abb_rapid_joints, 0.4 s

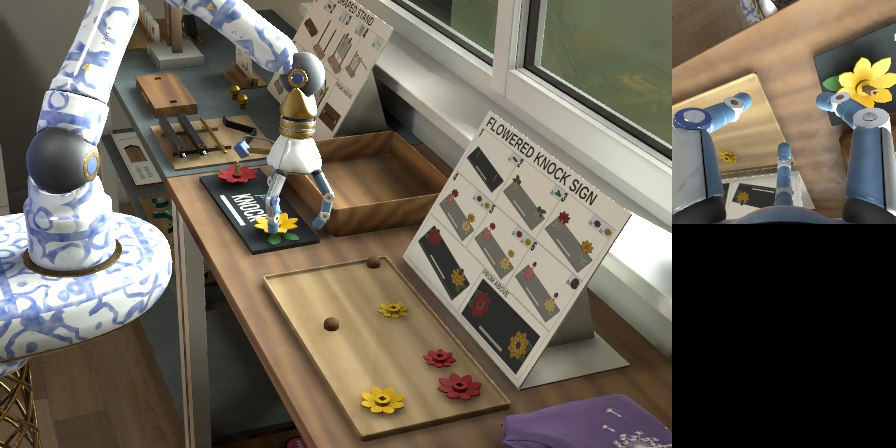R joints -46 35 -66 117 29 58 -71, 419 -66 92, -13 -9 -99, 80 57 -16, 82, tips 0 -49 147, 42 24 146, -42 25 147. Torso joints 473. Base. Camera -207 -1604 930, 38 81 -46, 91 -41 2
MoveAbsJ [-46.2,34.6,-66.3,116.6,28.9,57.8,-70.6], vmax, fine, tool0;
g_MoveTo 82.0;
Set_thumb [0.0,-49.2,146.6];
Set_index [42.4,24.3,146.5];
Set_middle [-42.3,24.6,146.8];
Set_torso [473.3];
Set_base [0.0,0.0,0.0];

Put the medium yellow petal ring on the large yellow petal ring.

g_MoveTo 82.4;
Set_thumb [0.0,-49.2,146.3];
Set_index [42.8,24.7,146.0];
Set_middle [-42.0,24.6,146.4];
Set_base [11.1,-24.9,-1.1];
